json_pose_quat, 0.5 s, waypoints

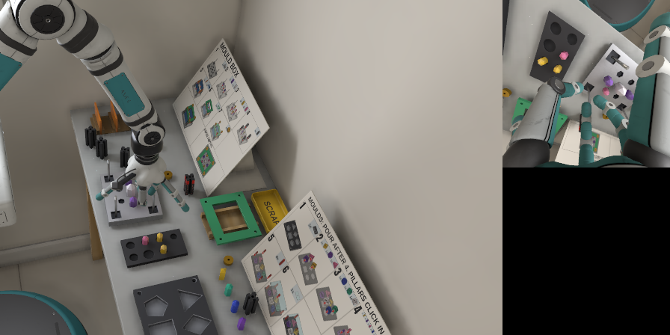R 482 20 123, 0 0 -100, 40 91 0, 25, tips 0 -21 146, 113 -36 129, 12 17 146, -12 17 147, -112 -36 130. Base. Camera 204 -952 1335, 36 60 -72, 92 -36 15
{"arm": {"position": [0.482, 0.020, 0.123], "rotation": [0.000, -0.207, -0.978, -0.002], "gripper": 0.025, "thumb": [0.000, -0.021, 0.146], "index": [0.113, -0.036, 0.129], "middle": [0.012, 0.017, 0.146], "ring": [-0.012, 0.017, 0.147], "little": [-0.112, -0.036, 0.130]}, "base": [0.000, 0.000, 0.000]}

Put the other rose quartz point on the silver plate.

{"arm": {"position": [0.468, -0.049, 0.079], "rotation": [0.001, -0.207, -0.978, 0.001], "index": [0.113, -0.036, 0.130], "middle": [0.012, 0.016, 0.146], "little": [-0.113, -0.036, 0.129]}}
